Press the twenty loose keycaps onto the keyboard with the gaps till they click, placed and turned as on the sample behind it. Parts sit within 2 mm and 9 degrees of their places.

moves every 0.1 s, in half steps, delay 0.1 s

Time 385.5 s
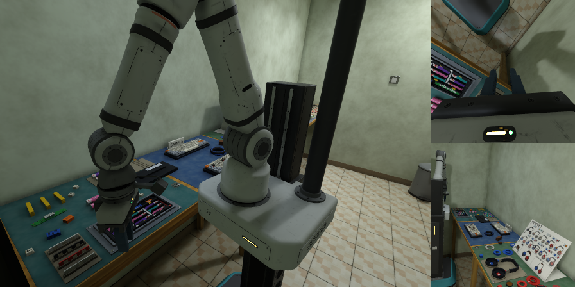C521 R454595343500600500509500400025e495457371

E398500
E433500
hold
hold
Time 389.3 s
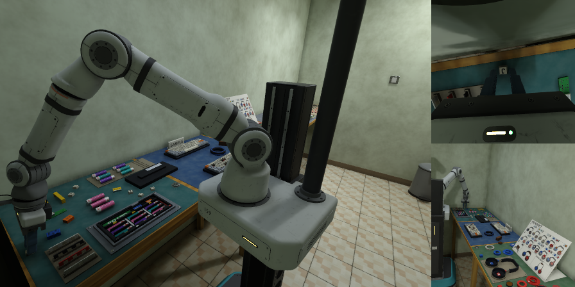C521 R375625365486598485425500566025e442496382

hold
R500500500
R500500500500500500490
hold
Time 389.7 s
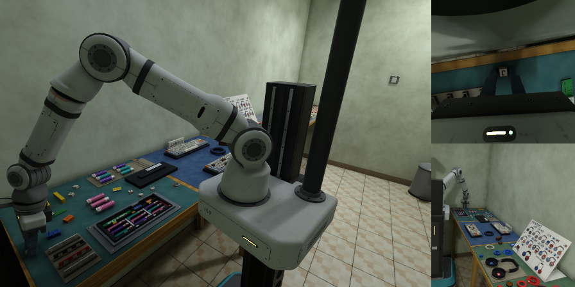C521 R375627364486598485425500566025e442497381

hold
hold
hold
R501498506
R502498512
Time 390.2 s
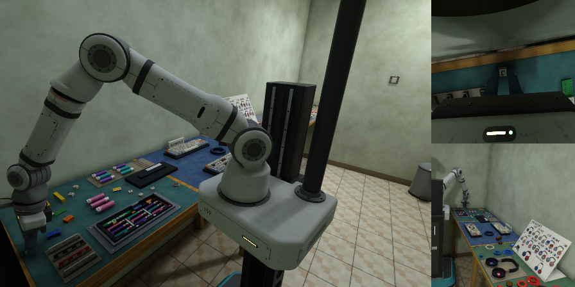C521 R375627364486598485425500566017e442498381

R502500517
R504500516
R503500510
R502500504500500500508
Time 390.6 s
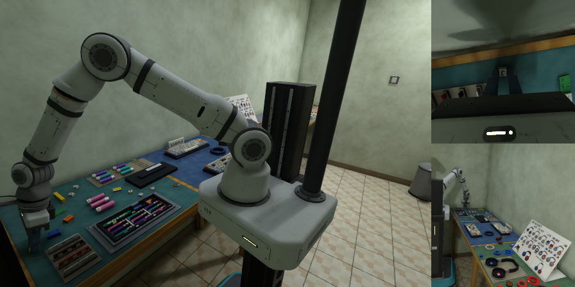C521 R376627367486598485425500566017e442497383

R500500500
hold
hold
hold
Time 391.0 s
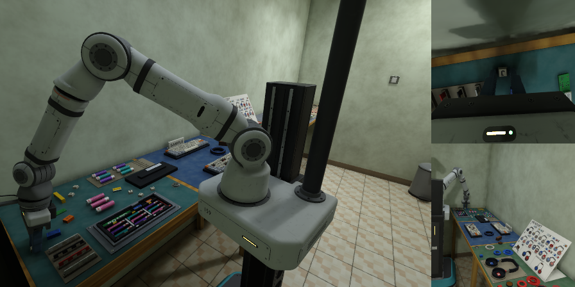C521 R376627368486598485425500566025e442497383

R500498500506500495500
R500498500512500489500
R500500500517500484500
R500502500518500484500
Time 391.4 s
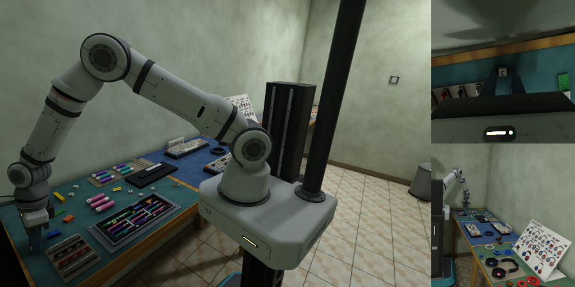C521 R376627368490599489425500566025e441498382

R500502500516500487500
R501502502511500492500
R501502502
R500504500
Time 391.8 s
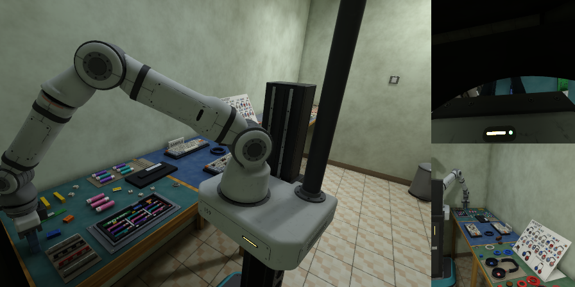C521 R376627368500600500425500566025e440502379

hold
hold
R500500500500500500490
hold
hold
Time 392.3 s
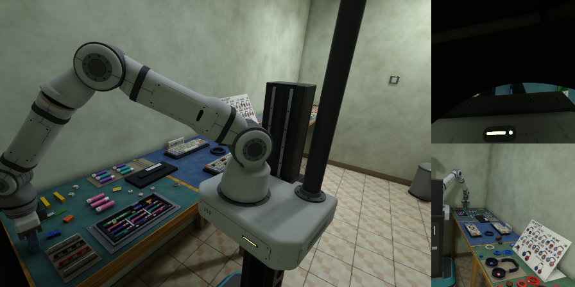C521 R376628368500600500425500566025e440502378

hold
hold
hold
R500474500500502500491
R505446504500504500500
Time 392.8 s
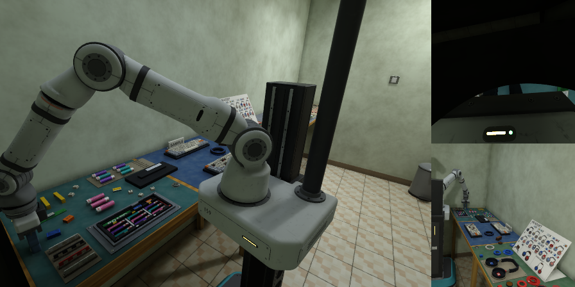C521 R376628368500600500425500566017e440502378

R519422519500512500500
R539418540500522500500
R561442565500536500500
R579474583499548498500
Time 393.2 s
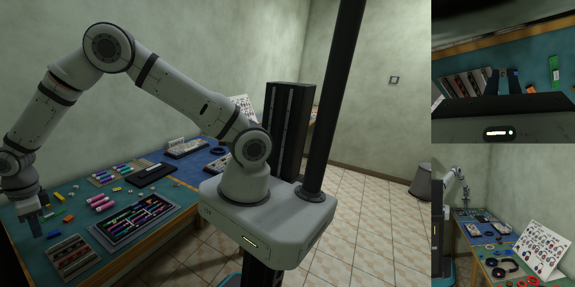C521 R380614372499600500431499573017e446490381

R588494591501562497500
R588498591502574499500
R588500591502582499500
R588500591502588499500
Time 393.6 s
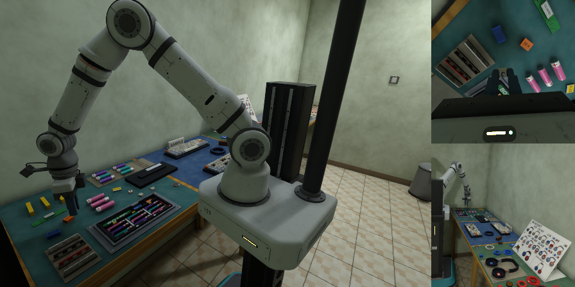C521 R398610390500600500469500595017e456479391

R587500592501592497500
R588500591500592500500
R588500591500592500500
R588500591502592499500
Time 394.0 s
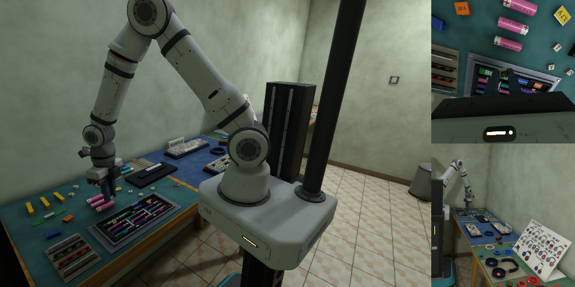C521 R417610409500600500534500594017e464472402

R587500592501592497500
R587500592501592497500
R587498592502592499500
R588498591502592499500
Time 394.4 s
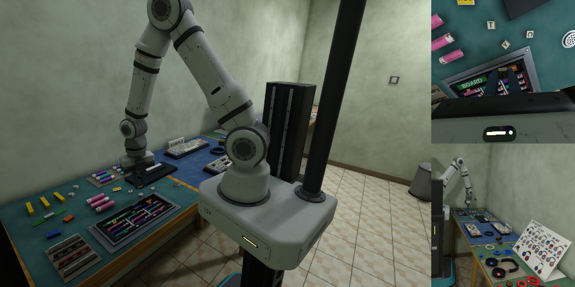C521 R433610426500600499581501559017e473468414

R588500591502592499500
R587500592502592499500
R587500592502592499500
R587500592501592497500
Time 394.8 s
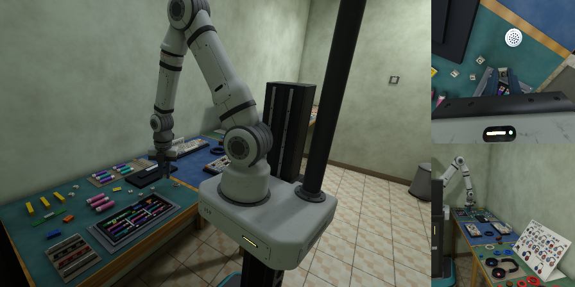C521 R455610447499600500599501487017e483465426

R587500592501592497500
R588500594502592499500
R588500594502592499500
R588500594501592497500
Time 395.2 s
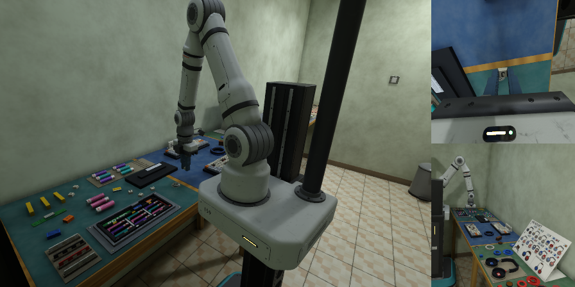C521 R474610466500600500569500427017e494465438

R586500595501592497500
R586500595502590499500
R586498595502588499500
R588500594499584498500
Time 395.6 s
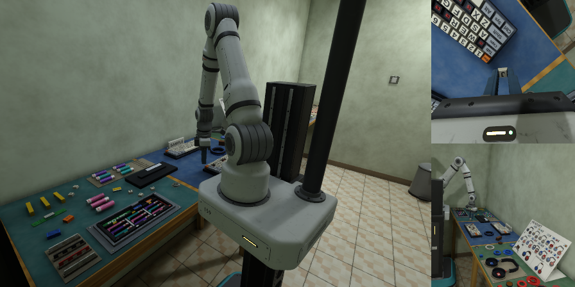C521 R493610485500600500508500400017e507467448

R589500596499574498500
R586500595502560499500
R581504591502546499500
R573510579501534497500
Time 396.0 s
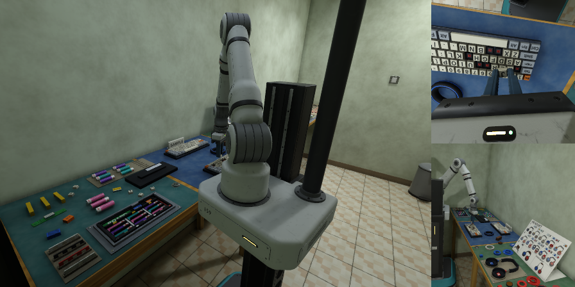C521 R512610504499600500455499411017e518472457

R548522554501520497500
R524528528502510499500
R506520511
R499508503
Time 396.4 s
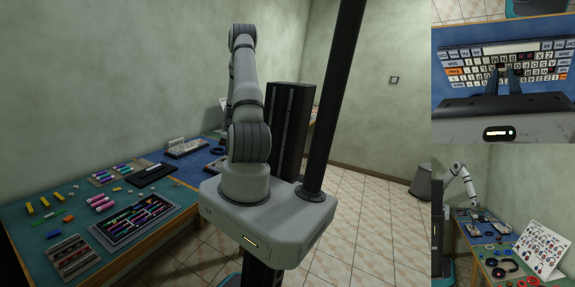C521 R523614516500600500440500420017e524478464

hold
hold
hold
R501506502
R502514504
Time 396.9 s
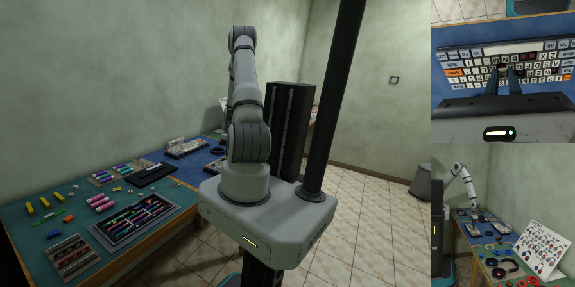C521 R523615516500600500439500420017e524479465

R502518504
R501516502
R502512499
R499508498
